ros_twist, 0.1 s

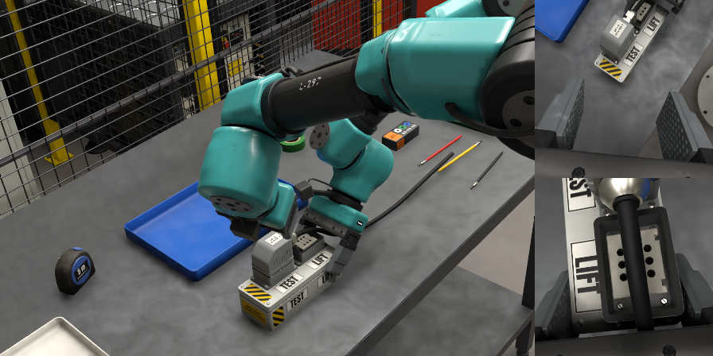R 706 -33 40, 24 67 -70, 94 -33 1, 75. L 697 149 261, 20 -57 -79, -98 -10 -18, 66. Camera 304 823 841, 41 -73 -55, -90 -43 -9

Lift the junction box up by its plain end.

right_twist: {linear: {x: 0.000, y: 0.000, z: 0.000}, angular: {x: 0.00, y: 0.00, z: 0.00}}
right_gripper: {position: 0.065}
left_twist: {linear: {x: 0.049, y: -0.086, z: -0.021}, angular: {x: 0.27, y: 0.21, z: -0.42}}
left_gripper: {position: 0.066}
